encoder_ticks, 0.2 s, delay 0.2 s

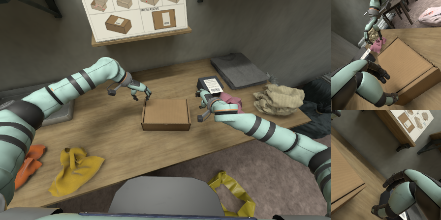R joints 34 49 -50 114 20 -64 82, 513 -153 932, 39 10 -92, 89 19 40, 44, tips 13 11 104, 18 68 105, 4 68 105. L joints 57 46 -53 83 114 -72 -26, 513 126 942, 0 0 -100, -15 99 0, 33, tips 13 -16 104, 18 -62 105, 3 -62 105. Torso joints 315. Base. Head 1 51. Camera 98 2 1434, 58 1 -81, 2 -100 0
2429,2604,1483,3346,2270,1323,2978,44,13,11,104,18,68,105,4,68,105,2693,2568,1447,2987,3348,1224,1756,33,13,-16,104,18,-62,105,3,-62,105,315,0,0,2048,2063,2630

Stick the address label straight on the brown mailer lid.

2273,2657,1617,3237,1868,1703,3048,44,13,11,104,18,68,105,4,68,105,2693,2568,1447,2987,3348,1224,1756,33,13,-16,104,18,-62,105,3,-62,105,315,0,0,2048,2063,2629
